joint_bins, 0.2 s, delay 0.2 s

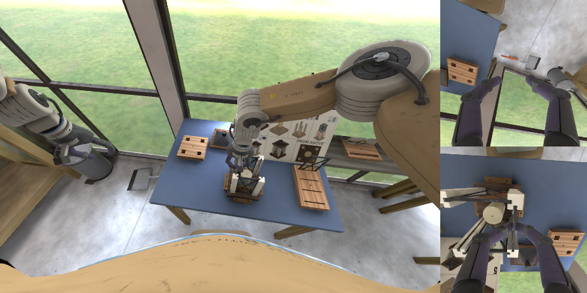R joints 97 -5 -122 82 -57 10 95, 385 -55 180, 2 3 -100, 12 99 3, 0, tips 0 -7 146, 0 7 146. L joints 121 65 -122 118 -77 0 69, 358 421 292, 16 5 -99, -31 95 0, 42, tips 0 30 146, 0 -29 147. Torso joints 628. Base. Camera 91 5 709, 60 1 -80, 3 -100 0

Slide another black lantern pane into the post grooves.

128 128 128 128 128 128 128 6 128 122 129 128 136 130 128 128 128 128 128 128 128 85 128 128 128 128 128 128 128 128 128 128
